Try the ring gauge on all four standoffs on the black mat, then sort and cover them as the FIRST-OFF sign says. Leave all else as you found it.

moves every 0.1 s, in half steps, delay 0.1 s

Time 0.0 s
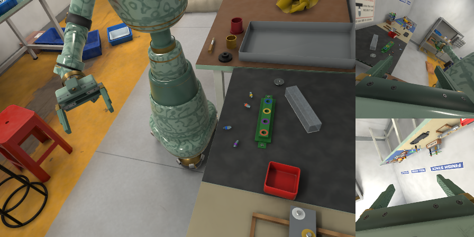C548 R423613356543519412590494543110e387601475 L532593499467528410408469524110e544565619

hold
E510499
E536496
E568492
E594489
E601488
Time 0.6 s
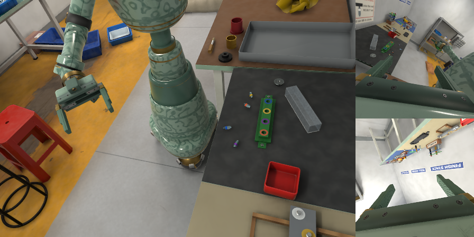C548 R423613356543519412590494543110e387601475 L532593499467528410408469524110e544565619

E588490
E557494
hold
hold
hold
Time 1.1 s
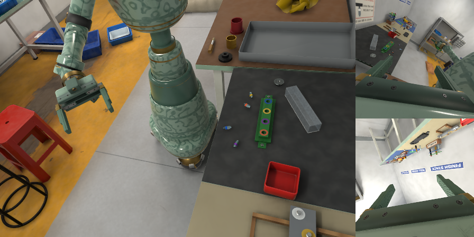C548 R423613356543519412590494543110e387601475 L532593499467528410408469524110e544565619

hold
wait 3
B499496503
B497490509
B495483515
B494476520
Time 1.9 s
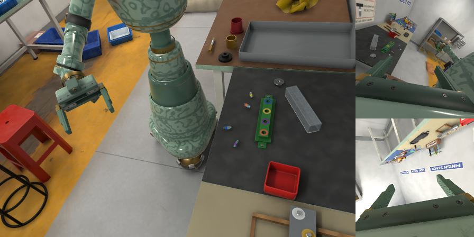C548 R424612354544519412590494544110e386601473 L532593499468528409408469523110e542565619

B493471525
B491466530
B490462533
B490459535
B490459536
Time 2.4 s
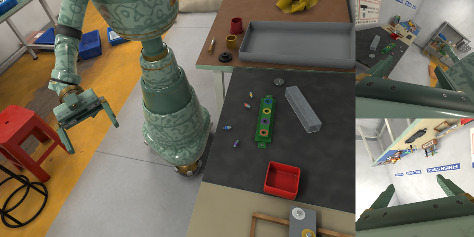C548 R430613338553519417585494553110e382601453 L523593493477528407406469513110e522565614

B490459536
B490460535
B490463532
B491467529
B493471525
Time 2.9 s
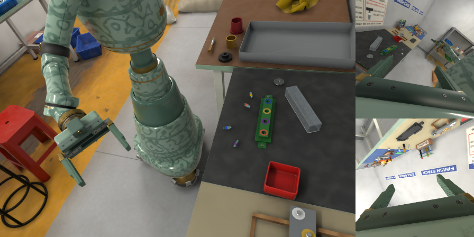C548 R442613319563519425577494563110e378601427 L514593484490528405405469501110e496565604

B494477520
B496484514
B498491508
hold
hold
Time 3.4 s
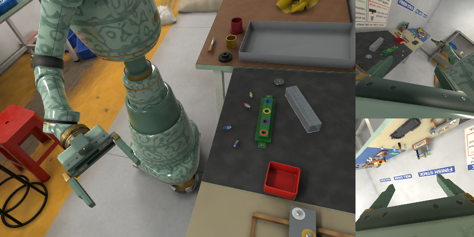C548 R448613309568519429573494568110e378601413 L509593479496528404405469494110e484565598

hold
hold
hold
R500502500 L500502500
R501512502e490502494 L500512500e498518501
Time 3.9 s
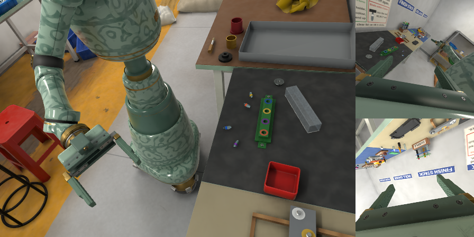C548 R449613310568519429573494568110e378601413 L509593479496528404405469494110e484565598

R500526500e482508489 L500528500e498536501
R500540500e481516488 L500542500e500548500
R500550500e484520488 L500550500e500552500
R500552500e489524488 L500552500e500554500
R500546500e492526491 L500544500e501550502
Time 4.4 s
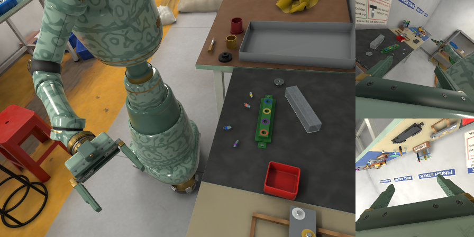C548 R449620310568519429573494568110e375604411 L509601479496528404405469494110e484574598

R500540500e494528494 L500538500e504544502
R500540500e498530497 L500542500e504544502
R500540500e499530498 L500540500e504544502
R500542500e503534501 L500542500e504544502
R500540500e505536501 L500540500e504544502
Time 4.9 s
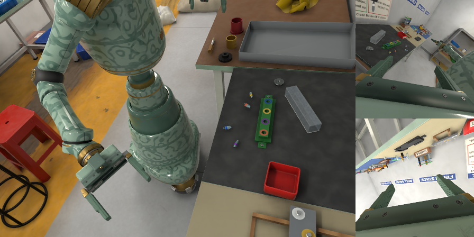C548 R449634310568519429573494568110e373612409 L509614479496528404405469494110e485587598

R498538501e504534502 L500538500e504544502
R498532501e497528499 L498532501e505538504
R498520501e492514493 L498520501e505530504
Re493502492
hold
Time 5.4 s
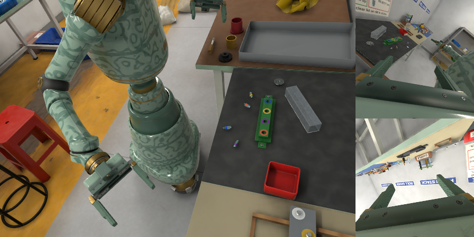C548 R449643310568519429573494568110e373619409 L509623479496528404405469494110e486598599

hold
hold
L500500500
R502500496500498500500
R507496484503492498500
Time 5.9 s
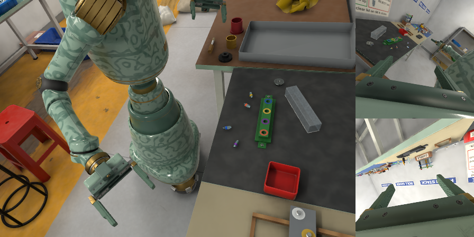C548 R449643310568519429573494568110e373619409 L509623479496528404405469494110e486598599

R514492476506486499500
R524490474510478501500
R531488477509472504495
R536490491508468509500
R541492504505466513491
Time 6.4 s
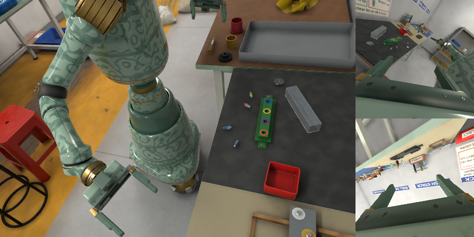C548 R454641304578523442561490579105e375619398 L509623479496528404405469494110e486598599

R542496517501466518500
R541498527499468519492
R544500537498468520500
R545502541495468519491
R542504545495468519500e507482468
